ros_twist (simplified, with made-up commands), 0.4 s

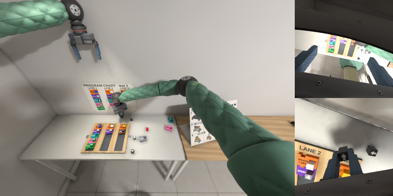R 735 235 74, -1 1 -100, 52 -85 -1, 19. L 755 351 575, 0 0 -100, 0 -100 0, 110. Camera 152 6 759, 77 0 -63, 0 -100 0

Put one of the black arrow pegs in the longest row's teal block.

right_twist: {linear: {x: -0.175, y: 0.191, z: 0.015}, angular: {x: 0.05, y: 0.13, z: -0.59}}
right_gripper: {position: 0.000}
left_twist: {linear: {x: 0.001, y: 0.001, z: -0.001}, angular: {x: 0.00, y: 0.00, z: 0.00}}
left_gripper: {position: 0.110}
